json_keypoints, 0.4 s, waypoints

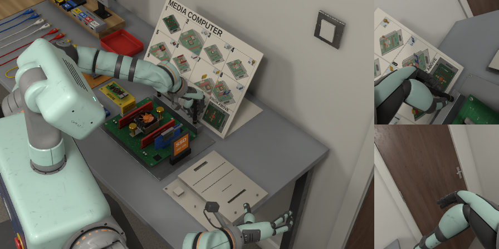R 439 -177 257, 72 60 -34, 67 -74 11, 81, tips 13 -10 103, 18 89 104, 3 90 105. L 534 330 84, -1 0 -100, -100 1 1, 13, tips 13 -27 104, 18 -53 105, 4 -52 105. Base. Camera -85 -733 1306, 34 61 -72, 88 -48 1
{"right": {"points": [352.8, -248.8, 298.6, 405.8, -139.6, 251.6, 473.0, -213.6, 263.1], "thumb": [12.6, -10.3, 103.3], "index": [17.8, 89.0, 104.3], "middle": [3.4, 89.6, 105.3]}, "left": {"points": [535.0, 330.1, 203.9, 517.1, 330.0, 84.1, 550.2, 329.8, 83.8], "thumb": [13.0, -26.9, 104.0], "index": [17.7, -52.9, 104.8], "middle": [3.5, -52.2, 104.8]}, "base": [0.0, 0.0, 0.000]}

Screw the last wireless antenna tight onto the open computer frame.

{"right": {"points": [353.2, -249.0, 298.2, 406.1, -139.8, 251.3, 473.3, -213.8, 262.8]}, "left": {"points": [536.3, 329.4, 205.2, 526.0, 316.5, 85.2, 547.7, 341.7, 85.2], "thumb": [13.2, -26.2, 104.0], "index": [17.7, -53.5, 105.7], "middle": [3.6, -52.4, 104.7]}}
